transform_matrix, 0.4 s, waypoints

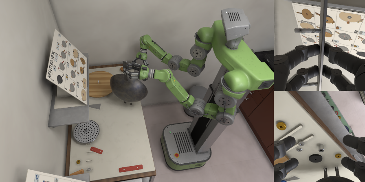R 455 -441 140, 23 33 -92, -82 58 0, 66, tips 18 -41 142, 18 41 143, -18 41 142, -18 -41 143. L 608 -114 463, 94 -34 0, 34 93 -13, 0, tips 19 8 146, 18 -5 144, -18 -6 144, -18 8 146. Base. Camera 695 754 1327, -12 -62 -78, -99 16 2
right matrix: -0.531 -0.817 0.226 0.455 -0.749 0.577 0.326 -0.441 -0.396 0.004 -0.918 0.140; gripper: 0.066; thumb: 0.018 -0.041 0.142; index: 0.018 0.041 0.143; middle: -0.018 0.041 0.142; ring: -0.018 -0.041 0.143
left matrix: -0.047 0.338 0.940 0.608 -0.123 0.932 -0.341 -0.114 -0.991 -0.131 -0.002 0.463; gripper: 0.000; thumb: 0.019 0.008 0.146; index: 0.018 -0.005 0.144; middle: -0.018 -0.006 0.144; ring: -0.018 0.008 0.146
base: 0.000 0.000 0.000

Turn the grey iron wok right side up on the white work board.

right matrix: -0.530 -0.817 0.227 0.455 -0.750 0.577 0.324 -0.441 -0.396 0.001 -0.918 0.140; middle: -0.018 0.041 0.143; ring: -0.018 -0.041 0.142
left matrix: -0.106 0.322 0.941 0.635 -0.292 0.894 -0.340 -0.038 -0.951 -0.310 -0.001 0.449; thumb: 0.018 -0.017 0.131; index: 0.018 0.026 0.123; middle: -0.018 0.027 0.122; ring: -0.018 -0.030 0.119
